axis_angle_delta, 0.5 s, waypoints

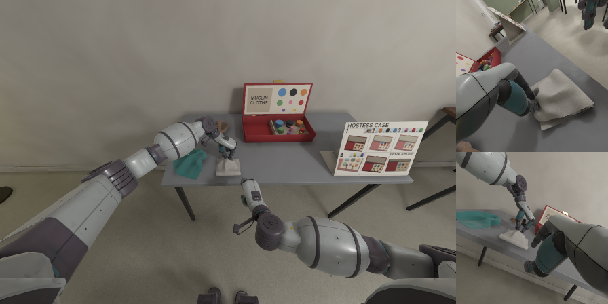R 473 -71 79, 51 17 -85, 86 0 51, 24, tips 21 27 153, 22 89 154, 8 54 93. L 720 1 34, 0 0 -100, -1 100 0, 0, tips 21 -46 154, 26 -67 156, 9 -56 79. Base. Head 0 48. Camera 127 0 733, 67 0 -74, 0 -100 0

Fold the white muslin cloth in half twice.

right position: 0.1 0.0 0.0; rotation: -0.73 0.66 -0.15 0.4; gripper: 2.4; thumb: 0.0 0.0 0.0; index: 0.0 0.0 0.0; middle: 0.0 0.0 0.0
left position: 0.0 0.0 -0.3; rotation: 0.43 -0.88 0.18 0.1; thumb: 0.0 0.9 -0.1; index: -0.2 -0.8 -0.1; middle: 0.0 0.1 0.7
base: 0.0 0.0 0.0
head: 0.1 0.0
